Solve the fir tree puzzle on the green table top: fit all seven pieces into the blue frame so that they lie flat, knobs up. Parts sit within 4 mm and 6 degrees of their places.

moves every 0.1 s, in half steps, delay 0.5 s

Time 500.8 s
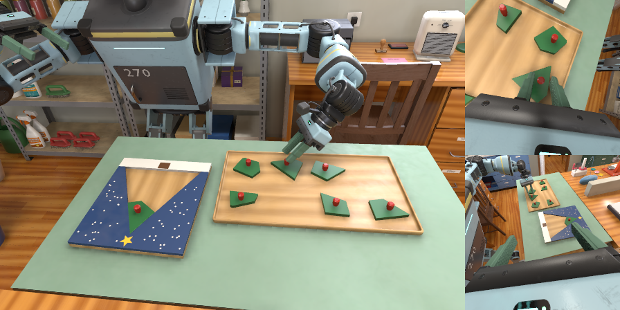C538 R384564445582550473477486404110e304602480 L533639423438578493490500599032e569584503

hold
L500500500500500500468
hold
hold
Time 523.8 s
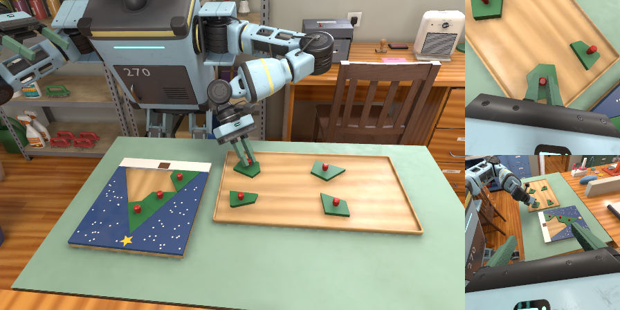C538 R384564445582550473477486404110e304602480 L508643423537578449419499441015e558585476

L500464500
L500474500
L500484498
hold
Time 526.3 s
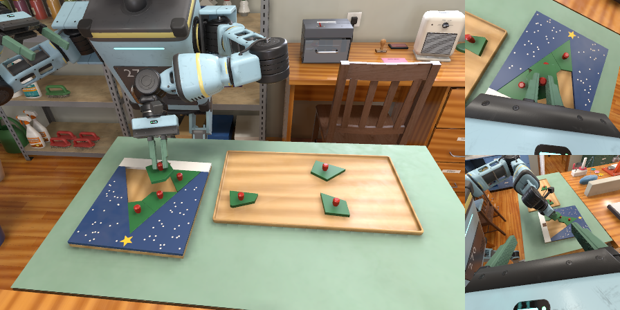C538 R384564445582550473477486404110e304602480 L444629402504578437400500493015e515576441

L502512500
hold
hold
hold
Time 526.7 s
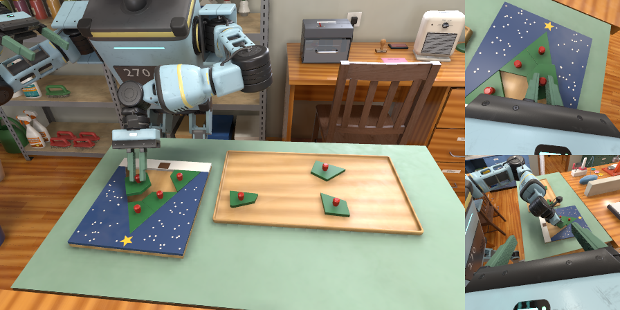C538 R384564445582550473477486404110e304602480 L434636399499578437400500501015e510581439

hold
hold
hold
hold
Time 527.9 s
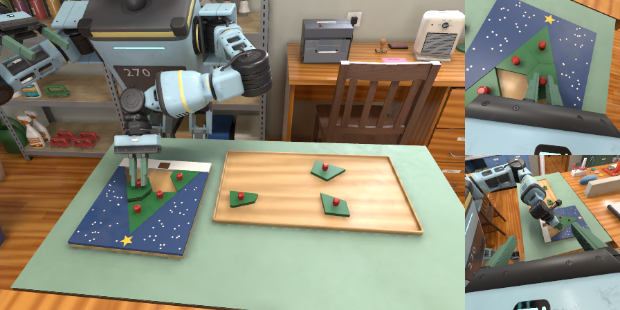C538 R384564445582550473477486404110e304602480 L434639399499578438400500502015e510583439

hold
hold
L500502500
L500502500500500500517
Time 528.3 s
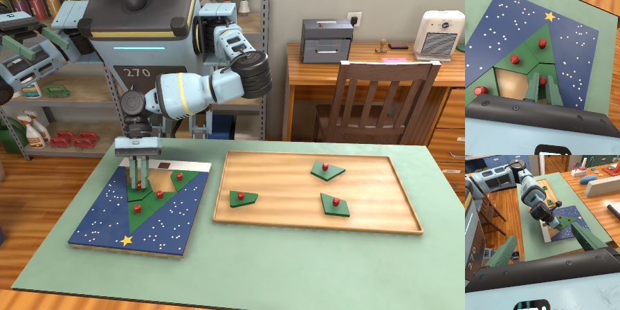C538 R384564445582550473477486404110e304602480 L434641398499578438400500502015e510584439

hold
hold
hold
L500496500
L500484500
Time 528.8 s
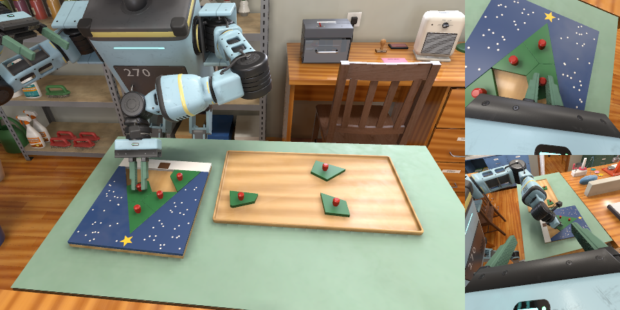C538 R384564445582550473477486404110e304602480 L434641398499578437400499502017e510584439

L502468498e500476500
L506450497500494500500
L516438498500486500500
L548442494500478498500
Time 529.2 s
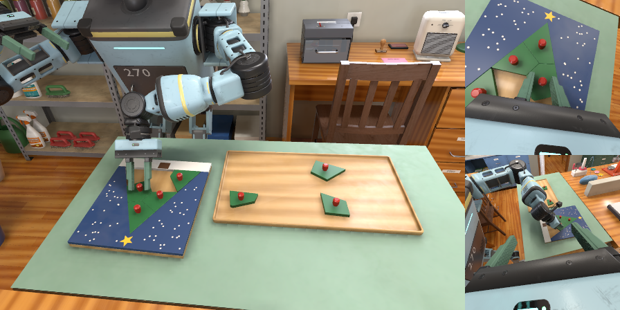C538 R384564445582550473477486404110e304602480 L434641398499578437400499502032e510584439

L581458489500470498500
L601478486500466500500e555488521
L605490486498464500500e556492523
L603498486498464498500e547496522
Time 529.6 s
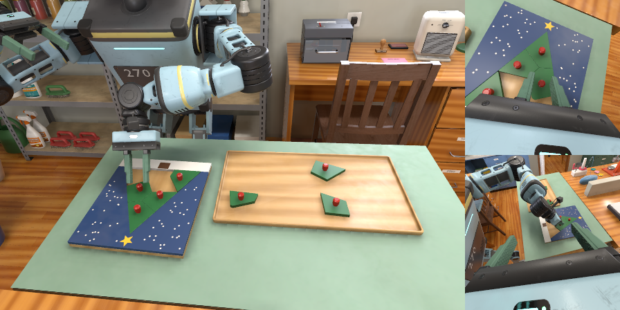C538 R384564445582550473477486404110e304602480 L435631398502578437400499497032e510578440

L597500487500464498500
L597500487500464500500
L595500489500464500500
L593500489500464498500
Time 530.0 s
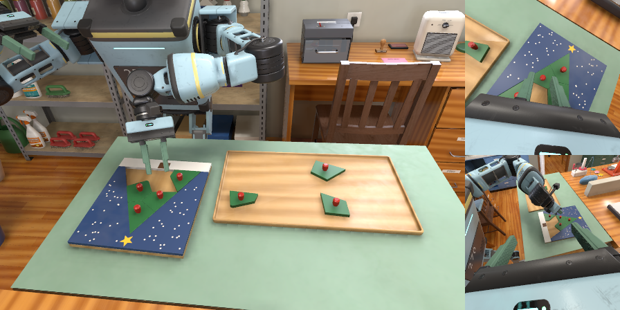C538 R384564445582550473477486404110e304603480 L456625395517577439404499472032e521575444

L591500490500464498500e531498520
L591500488498464498500e527496519
L589498488498464498500
L589500490500464498500
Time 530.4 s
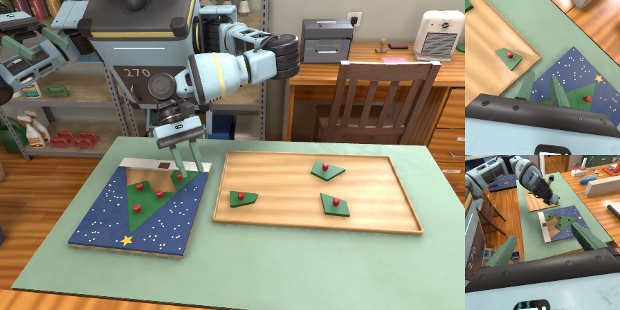C538 R384564445582550473477486404110e304602480 L477625392533577446415499448032e531576449

L589500490500464500500
L591500490500464500500
L593498489500464498500
L593500489500466498500e514496512
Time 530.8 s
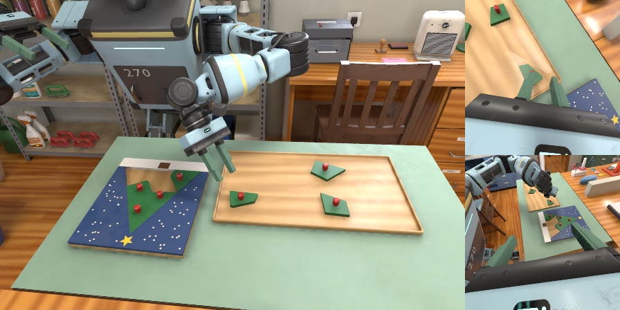C538 R384564445582550473477486404110e304602480 L497625390547577456432500426032e537576453

L595500489498466498500
L597502489498464498500
L599508489500464498500
L597514489500468498500
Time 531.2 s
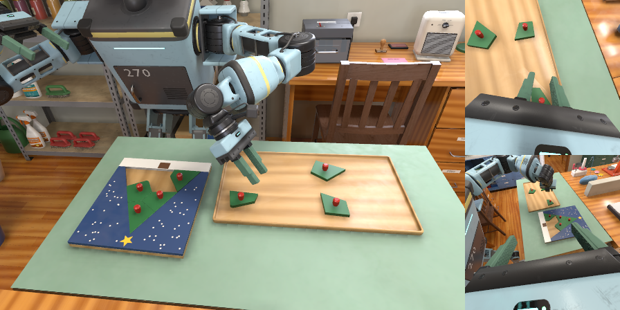C538 R384564445582550473477486404110e304602480 L517625388557577471455500411032e541577456

L591518490500470498500
L574524492500474498500
L552530493498482498500
L530528496498488498500
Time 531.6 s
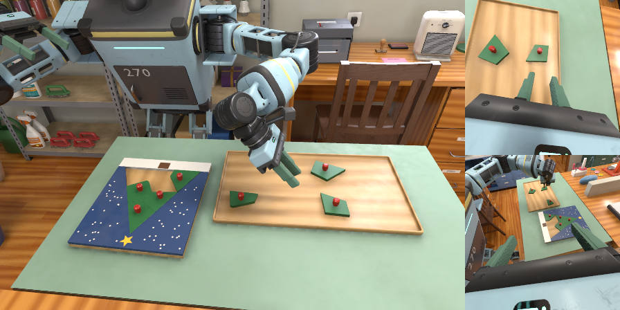C538 R384564445582550473477486404110e304602480 L539626385564576488481500402032e543578458

L514522498500494500500
L502512498500498500500
hold
L500500500
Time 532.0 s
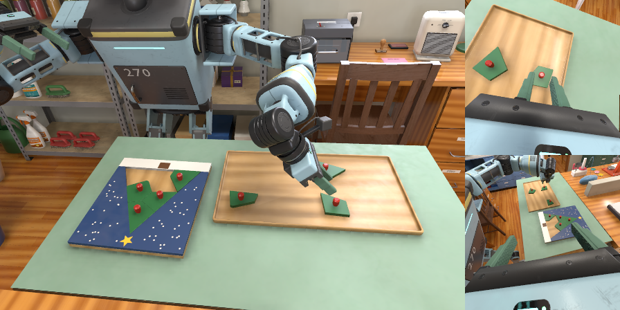C538 R384564445582550473477486404110e304602480 L555631383565576500501500400032e542581456

hold
L500500500
hold
hold
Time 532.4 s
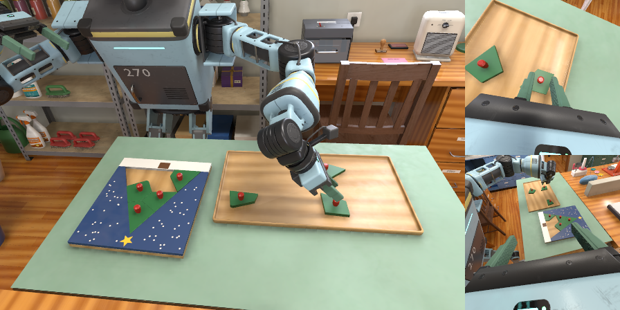C538 R384564445582550473477486404110e304602480 L557634383565576502504500400032e540583455

L504514499
L508528501
L510532503
L508528501
L506522501
L504514501
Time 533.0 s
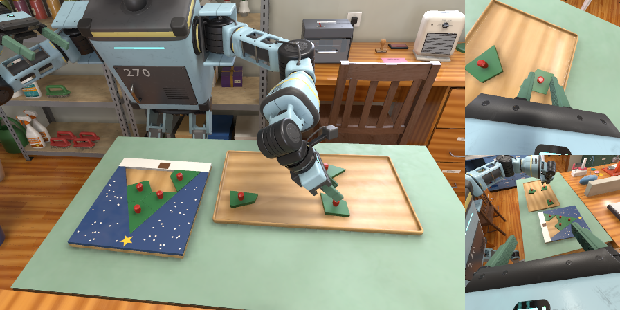C538 R384564445582550473477486404110e304602480 L557635383565576502504500400032e541583455

L504508499
L502506500
hold
hold
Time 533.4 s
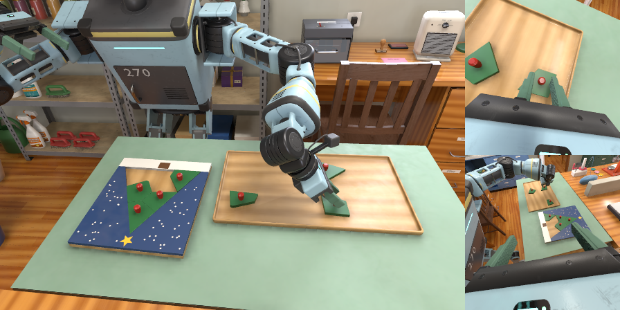C538 R384564445582550473477486404110e304602480 L559641383566576502504500400032e541586456

L500498500500500500468
hold
L500500500
hold
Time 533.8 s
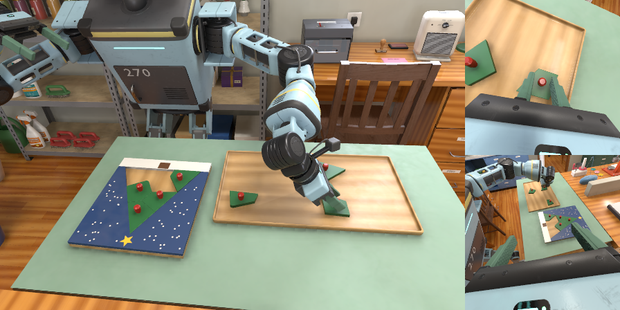C538 R384564445582550473477486404110e304602480 L560643383566576502504500400032e541586456

L500500500
L500490500
L500478500
L500464500
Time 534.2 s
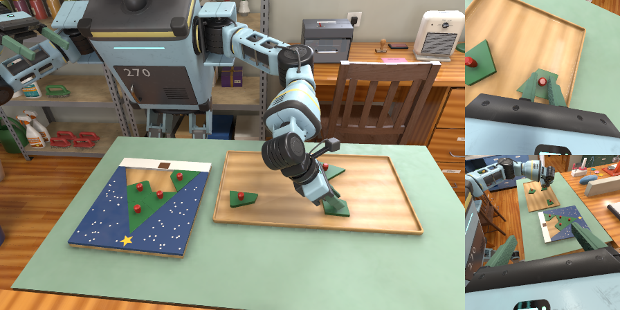C538 R384564445582550473477486404110e304602480 L560643383566575502504500400015e541586456

L500460500e502476500
L500464500
L500472500
L500486500
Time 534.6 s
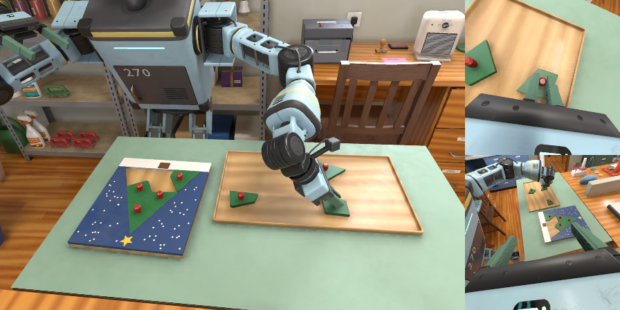C538 R384564445582550473477486404110e304602480 L560641383566575502504500400015e541585456

hold
hold
L490488501500506500500
L478476503500516500500
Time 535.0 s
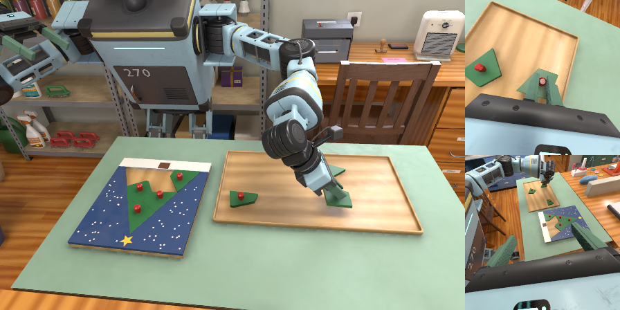C538 R384564445582550473477486404110e304602480 L560634383565576502504500400015e542581456

L462476505500524500500
L448484507500530500500
L439492508502536502500
L437496509502538502500
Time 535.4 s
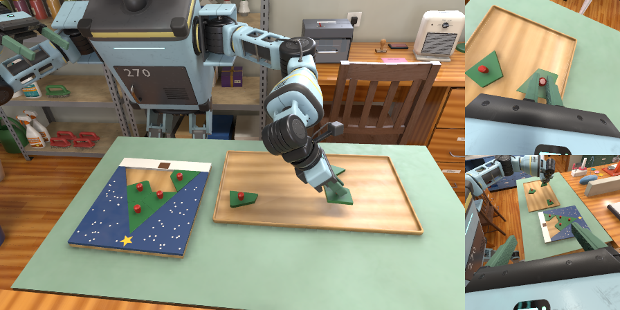C538 R384564445582550473477486404110e304602480 L560632383566576502503500400015e542581457

L439498510500538500500
L441500510500538500500
L443502508500538502500
L444500507500538502500
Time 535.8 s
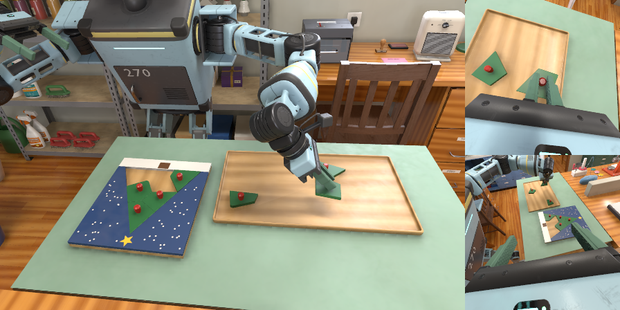C538 R384564445582550473477486404110e304602480 L548628385564576486479500402015e547579461

L445500509502538500500e512494515
L444500507500538500500e510490513
L444502507500538500500e507498509
L446502507500538500500e507502509
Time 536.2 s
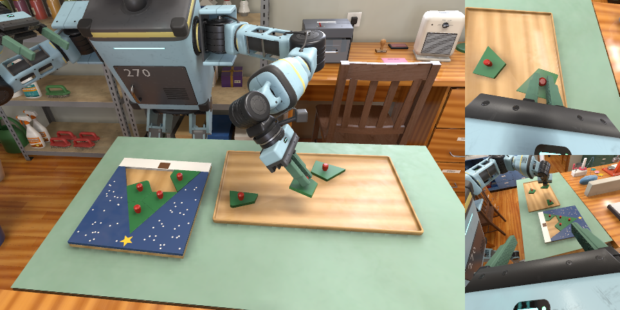C538 R384564445582550473477486404110e304602480 L537627387559575470455500411015e550579465

L447502509500538502500
L447498509500538502500
L449500509500538500500
L446500507500538500500
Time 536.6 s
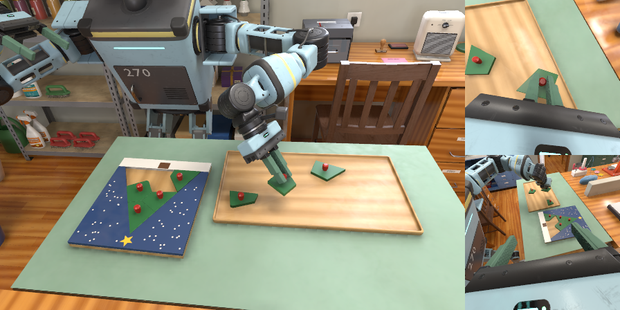C538 R384564445582550473477486404110e304602480 L524627388548575454431500427015e552578468

L448502507500538500500
L449502509500538500500
L449500509500538502500
L447500509500538502500e503494506
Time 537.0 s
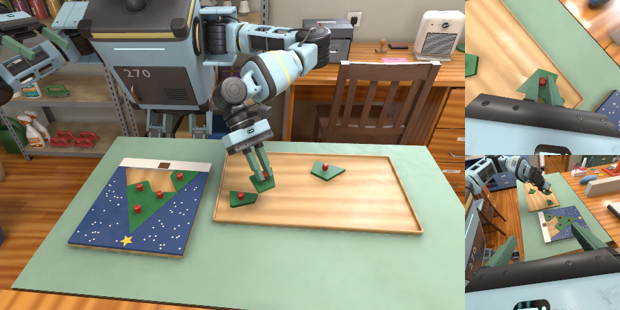C538 R384564445582550473477486404110e304603480 L513627390532575443413500451015e554578470

L447500509500538500500
L447500509500538500500
L447502511500538502500
L447500511500538502500
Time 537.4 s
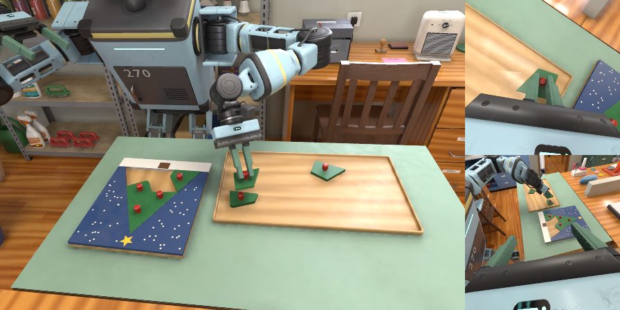C538 R384564445582550473477486404110e304603480 L500627392512575435402500481015e556579472

L447500509500538500500
L445500509500540500500
L443500510500540500500e495492491
L443500512500538502500
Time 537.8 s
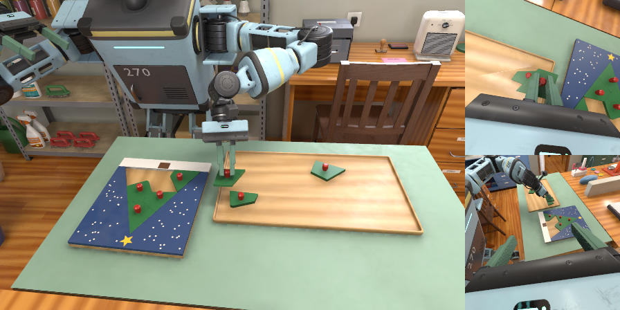C538 R384564445582550473477486404110e304602480 L489627394496575434400500506015e556579472

L443498512500538502500
L441498512500538500500
L441500512500538500500
L439502512500538502500
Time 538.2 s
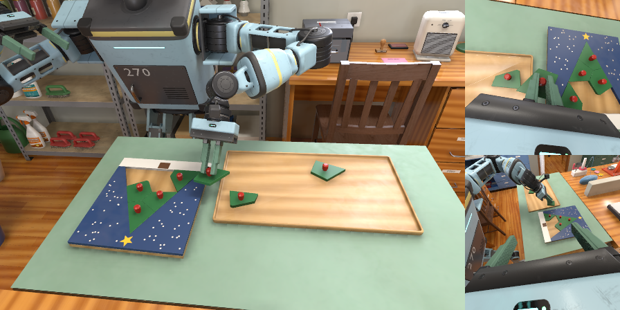C538 R384564445582550473477486404110e304602480 L477627396477575438407500536015e555578471

L435504513500538502500e474494471
L435508513500538500500e469494468
L443518512500534500500e470500470
L453532512500526500500
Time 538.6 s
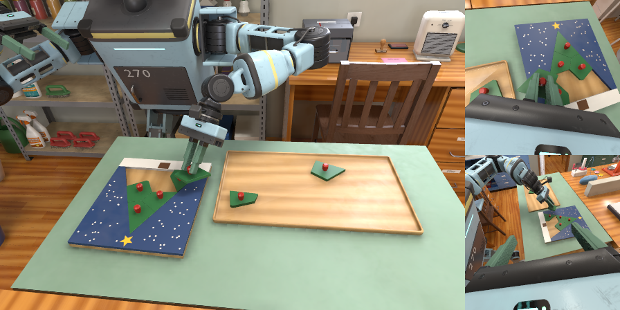C538 R384564445582550473477486404110e304603480 L463627399458575449423500564015e552578467

L473534508500516500500
L492536503
L500524500
L500514502
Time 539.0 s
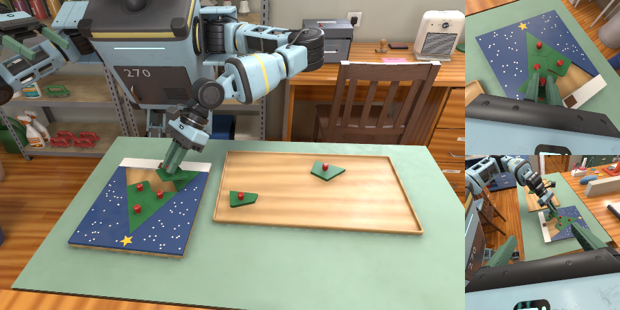C538 R384564445582550473477486404110e304602480 L450629402446575461442500581015e545577460

L500506500
hold
hold
hold
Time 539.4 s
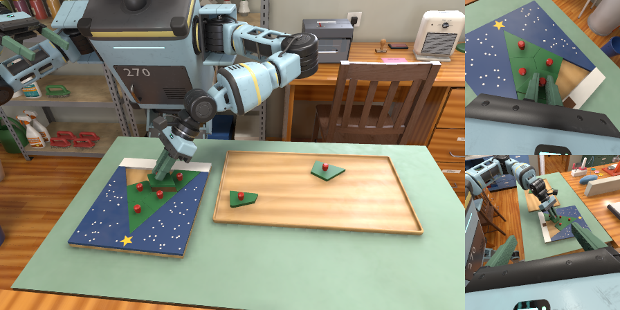C538 R384564445582550473477486404110e304602480 L445637403443575467450500587015e543580458

hold
hold
hold
L500502500
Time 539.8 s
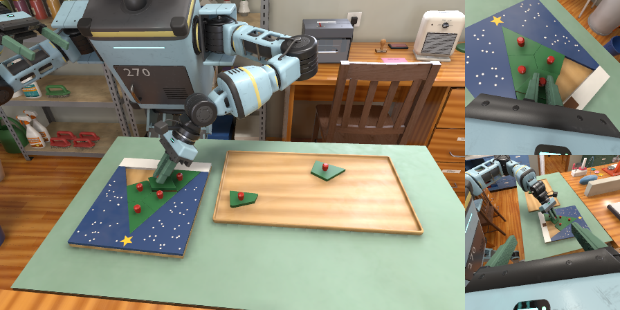C538 R384564445582550473477486404110e304602480 L445637403443575467450500586015e543581457

L500506502498500502500
L500510502
L500512502
L500510500
L500510500
L500508500
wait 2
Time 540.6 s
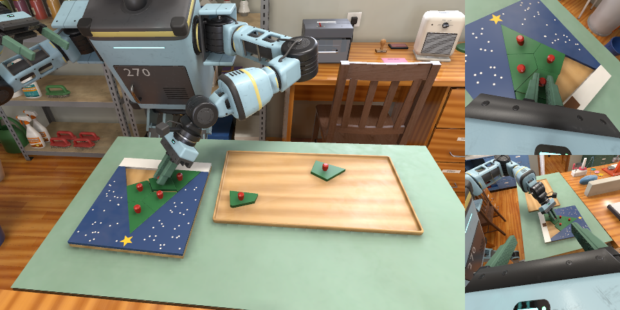C538 R384564445582550473477486404110e304602480 L445639403442574466450500586015e543582458

hold
L500500500500500500517
hold
hold
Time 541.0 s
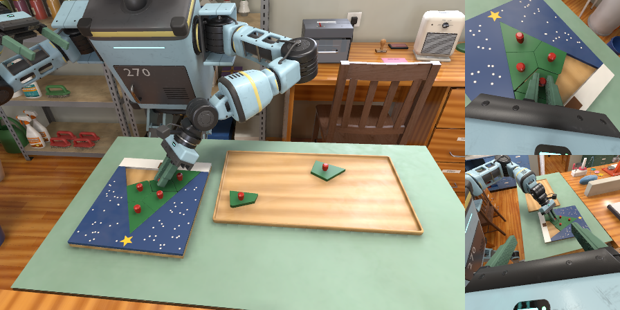C538 R384564445582550473477486404110e304602480 L445641403442574466450500586015e543582458

hold
L500496500
L500484500
L500468498500498500500
L506450497500492498500
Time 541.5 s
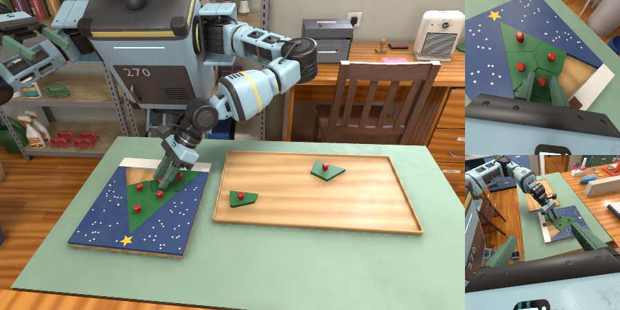C538 R384564445582550473477486404110e304602480 L445641403442574466450500586032e543582458

L516438496500486498500e514470512
L545444490500476500500e526472527
L574462482502468500500e540484541
L588478478502464500500e538494543
L586496480502464498500e534500540
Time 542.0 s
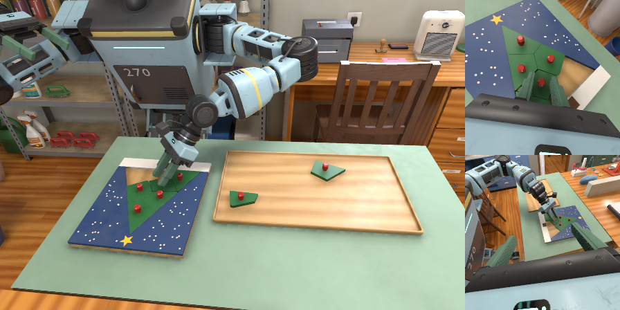C538 R384564445582550473477486404110e304602480 L446636403443574466449500586032e544580458

L582498481500464498500
L582502481502464500500
L584504481502464500500
L584504481500464498500
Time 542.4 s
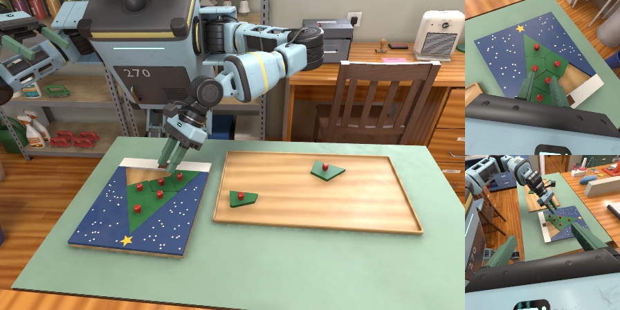C538 R384564445582550473477486404110e304603480 L458625400451575455433500574032e551576466

L584510483500464498500
L582518483502466500500
L571528484502470500500
L555532489500476500500
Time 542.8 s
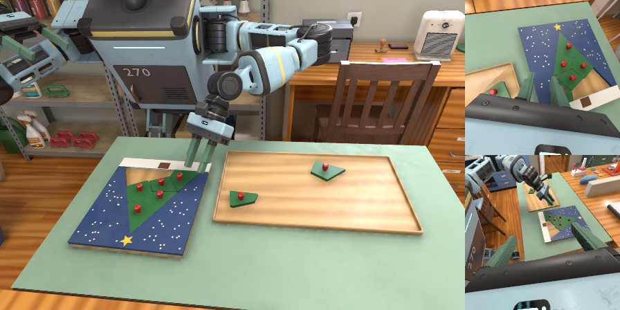C538 R384564445582550473477486404110e304602480 L476625396465576445415499553032e557577474

L531532494500484500500e503504504
L512524496500490500500e497496494
L502512498e495498493
Le500504500
